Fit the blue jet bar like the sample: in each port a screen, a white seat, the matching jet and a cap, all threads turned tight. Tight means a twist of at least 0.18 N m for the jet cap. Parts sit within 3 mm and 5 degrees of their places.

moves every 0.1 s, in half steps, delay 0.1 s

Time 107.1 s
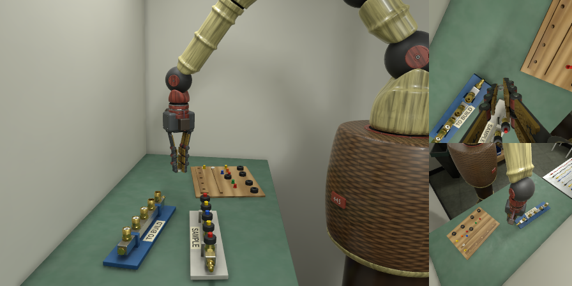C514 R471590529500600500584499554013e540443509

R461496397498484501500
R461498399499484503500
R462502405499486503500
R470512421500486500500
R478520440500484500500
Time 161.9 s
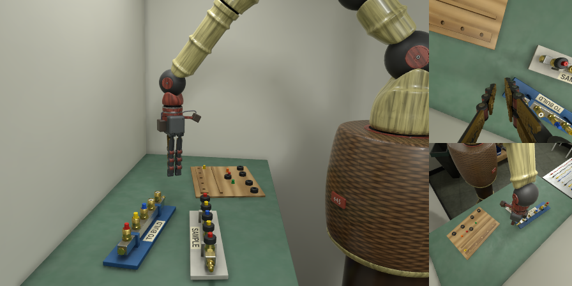C514 R468592534500600499544499410020e538447511

R529496605
R529496605
R529496605
R530494606
R530496606
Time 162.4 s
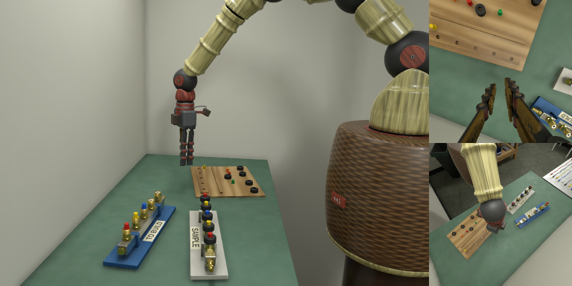C514 R476592563500600499544499410020e542449527

R530496606
R531498604
R529496605
R529496605
R531502604501498502500
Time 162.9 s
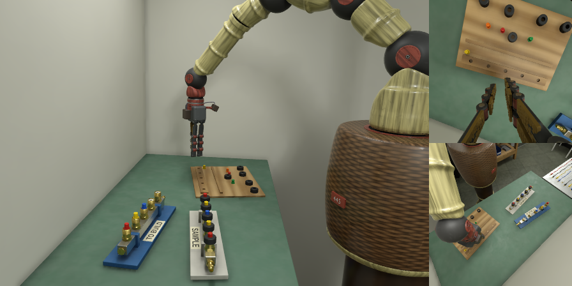C514 R483592592500600499544499410020e548455543

R529510603
R529524598
R527536588
R519548563
R511552539
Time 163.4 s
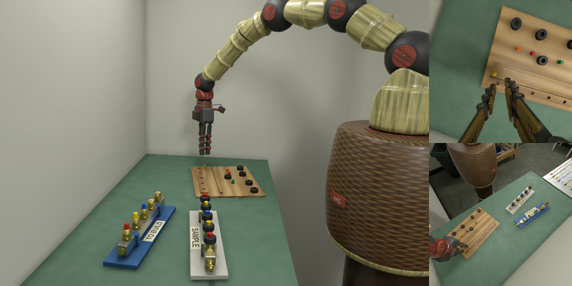C514 R490599619500600499544499410020e552467558

R508544514
R503528503
R501512497
hold
hold
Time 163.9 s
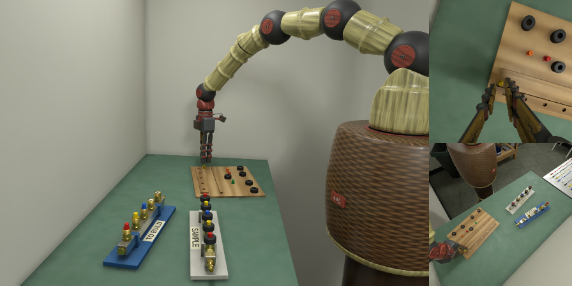C514 R491608623500600499544500410020e552478562

hold
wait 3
R503494497
R502494495
hold
hold
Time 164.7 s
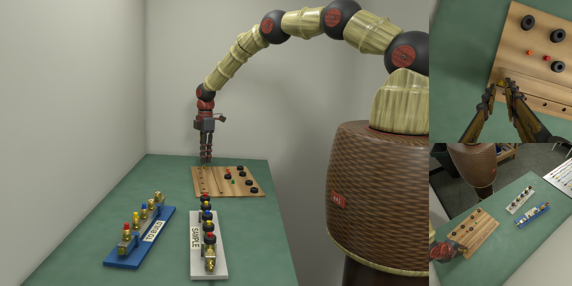C514 R491608622500600500544500410020e552477561

hold
R504510500
R505524502
R504528500
R500516500
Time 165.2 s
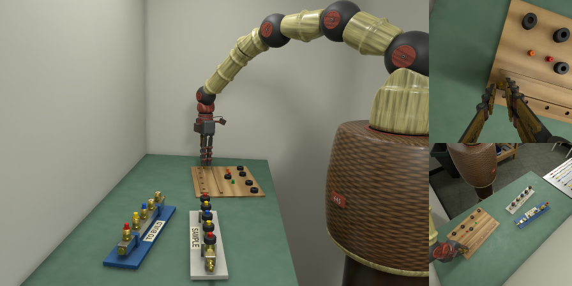C514 R492612622500600499544499410020e551480562

R501506497
hold
hold
R504496498500500500488
hold
hold
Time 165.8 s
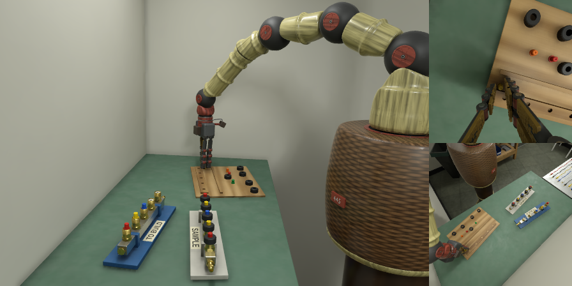C514 R491614623500600500544500410020e551482562

hold
hold
hold
hold
hold
hold
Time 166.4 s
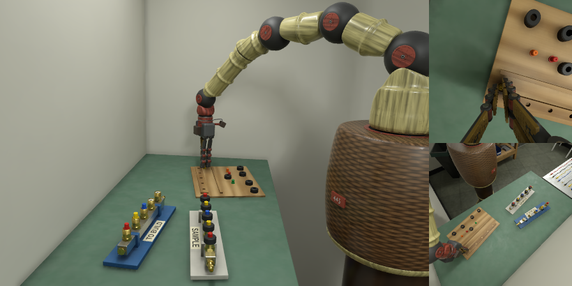C514 R491614623500600500544500410008e551482562

R503496497500500500497
hold
hold
R502496499
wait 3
R502472495
